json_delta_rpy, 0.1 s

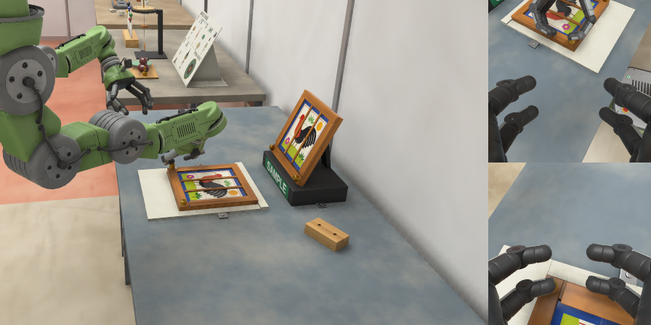R 556 181 853, -3 71 -71, 100 5 0, 31, tips 18 -24 131, 18 24 131, -18 24 131, -18 -23 129. L 493 337 945, 18 -68 -71, -97 -26 0, 70, tips 18 43 145, 18 -43 145, -18 -43 145, -18 42 146. Base. Camera -26 -1060 1510, 50 75 -44, 85 -53 7

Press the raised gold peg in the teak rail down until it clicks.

{"right": {"position": {"x": -0.4, "y": 0.0, "z": -1.6}}}
